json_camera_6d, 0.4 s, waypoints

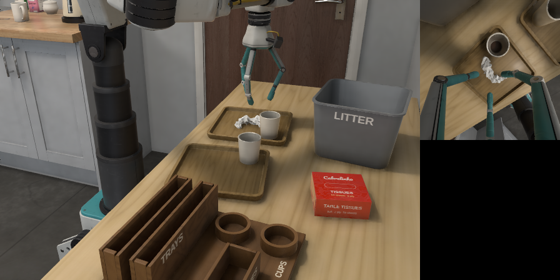R 133 -123 1166, 2 90 44, -100 3 -2, 61, tips 0 -37 200, 32 18 199, -32 19 199. Base. Camera 497, -1 -90 -44
{"arm": {"position": [0.133, -0.123, 1.166], "rotation": [0.025, 0.443, -0.896, -1.000, 0.026, -0.015], "gripper": 0.061, "thumb": [0.000, -0.037, 0.200], "index": [0.032, 0.018, 0.199], "middle": [-0.032, 0.019, 0.199]}, "base": [0.000, 0.000, 0.000]}

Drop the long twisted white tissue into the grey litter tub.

{"arm": {"position": [0.133, -0.095, 1.182], "rotation": [0.024, 0.443, -0.896, -1.000, 0.022, -0.016], "gripper": 0.062, "thumb": [0.000, -0.036, 0.200], "index": [0.031, 0.018, 0.199], "middle": [-0.031, 0.018, 0.199]}, "base": [0.000, 0.000, 0.000]}
